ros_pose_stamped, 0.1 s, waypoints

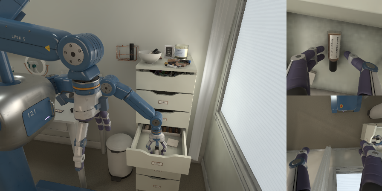R 547 -225 466, 0 0 -100, 0 100 0, 126, tips 0 -75 146, 12 74 147, -12 74 147. L 689 251 25, 6 1 -100, -99 -10 -6, 50, tips 0 34 145, 12 -33 146, -12 -33 146. Camera 730 -550 760, -15 90 -41, 98 17 2
right_pose: {position: {x: 0.5470, y: -0.2252, z: 0.4659}, orientation: {x: 0.000, y: -1.000, z: 0.000, w: 0.001}}
right_gripper: {position: 0.1261}
right_thumb: {thumb_x: 0.0000, thumb_y: -0.0749, thumb_z: 0.1456}
right_index: {index_x: 0.0115, index_y: 0.0736, index_z: 0.1467}
right_middle: {middle_x: -0.0115, middle_y: 0.0736, middle_z: 0.1467}
left_pose: {position: {x: 0.6889, y: 0.2512, z: 0.0253}, orientation: {x: -0.743, y: 0.669, z: -0.021, w: 0.025}}
left_gripper: {position: 0.0499}
left_thumb: {thumb_x: 0.0000, thumb_y: 0.0341, thumb_z: 0.1451}
left_index: {index_x: 0.0115, index_y: -0.0330, index_z: 0.1464}
left_middle: {middle_x: -0.0115, middle_y: -0.0329, middle_z: 0.1460}

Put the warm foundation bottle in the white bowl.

right_pose: {position: {x: 0.5470, y: -0.2248, z: 0.4656}, orientation: {x: 0.000, y: -1.000, z: 0.000, w: 0.001}}
left_pose: {position: {x: 0.6898, y: 0.2517, z: 0.0185}, orientation: {x: -0.742, y: 0.669, z: -0.023, w: 0.027}}
left_gripper: {position: 0.0498}
left_thumb: {thumb_x: 0.0000, thumb_y: 0.0344, thumb_z: 0.1451}
left_index: {index_x: 0.0115, index_y: -0.0333, index_z: 0.1465}
left_middle: {middle_x: -0.0115, middle_y: -0.0332, middle_z: 0.1460}
